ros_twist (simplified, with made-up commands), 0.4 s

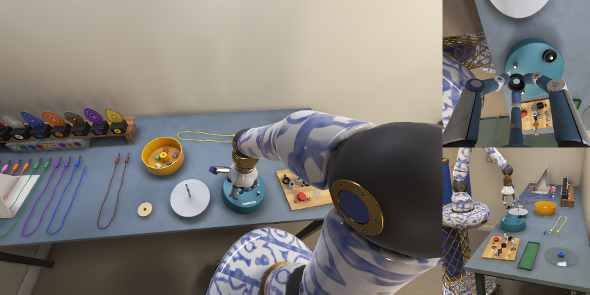R 306 206 147, 0 -1 -100, 97 -25 0, 26, tips 0 -21 146, 19 11 146, -18 10 146. Base. Head 19 52. Camera 11 176 753, 58 20 -79, 32 -95 0

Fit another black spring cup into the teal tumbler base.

twist: {linear: {x: -0.006, y: 0.011, z: -0.007}, angular: {x: 0.00, y: 0.00, z: 0.00}}
gripper: {position: 0.012}
thumb: {thumb_x: 0.000, thumb_y: 0.000, thumb_z: 0.000}
index: {index_x: 0.000, index_y: 0.000, index_z: 0.000}
middle: {middle_x: 0.000, middle_y: 0.000, middle_z: 0.000}
cmd_vel: {linear: {x: 0.000, y: 0.000}, angular: {z: 0.000}}
head: {pan: 0.00, tilt: 0.00}
